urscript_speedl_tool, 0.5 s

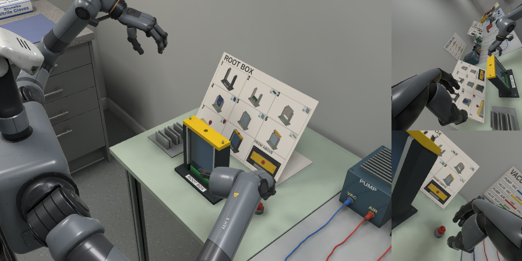R 172 854 819, 18 97 15, 72 -24 65, 34, tips 17 22 124, 26 72 125, 6 72 124, -13 40 67. L -140 574 1178, 26 96 9, -94 24 23, 50, tips 17 -13 123, 27 -80 125, 6 -80 125, -13 -40 67. Base. Camera 943, 0 60 80, 100 0 0

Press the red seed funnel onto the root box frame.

speedl(in_tool([0.000, 0.000, 0.000, 0.00, 0.00, 0.00]), a=5) # right
rq_move(164) # right
set_thumb([0.000, 0.000, 0.000]) # right
set_index([0.000, 0.000, 0.000]) # right
set_middle([0.000, 0.000, 0.000]) # right
set_ring([0.000, 0.000, 0.000]) # right
speedl(in_tool([-0.018, 0.006, 0.009, 0.01, -0.03, 0.04]), a=5) # left
rq_move(121) # left
set_thumb([0.000, 0.000, 0.000]) # left
set_index([0.000, 0.000, 0.000]) # left
set_middle([0.000, 0.000, 0.000]) # left
set_ring([0.000, 0.000, 0.000]) # left
set_base([0.000, 0.000, 0.000])
